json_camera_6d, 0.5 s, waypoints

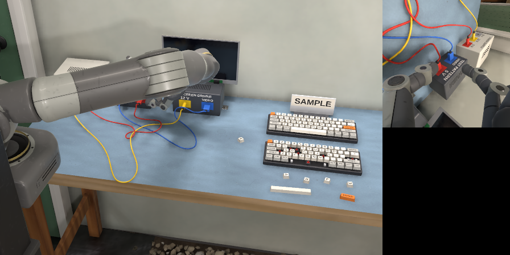R -153 -108 1680, -66 27 70, -58 -77 -26, 44, tips 0 -27 176, 30 126 155, 0 40 178, -30 125 157. Camera 1822, 0 -81 -58
{"arm": {"position": [-0.153, -0.108, 1.680], "rotation": [-0.465, 0.585, -0.665, -0.585, -0.767, -0.265], "gripper": 0.044, "thumb": [0.000, -0.027, 0.176], "index": [0.030, 0.126, 0.155], "middle": [0.000, 0.040, 0.178], "ring": [-0.030, 0.125, 0.157]}}

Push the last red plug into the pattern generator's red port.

{"arm": {"position": [-0.108, -0.115, 1.509], "rotation": [-0.269, 0.673, -0.689, -0.908, -0.416, -0.052], "gripper": 0.044, "thumb": [0.000, -0.026, 0.176], "index": [0.030, 0.126, 0.155], "middle": [0.000, 0.041, 0.178], "ring": [-0.030, 0.127, 0.154]}}
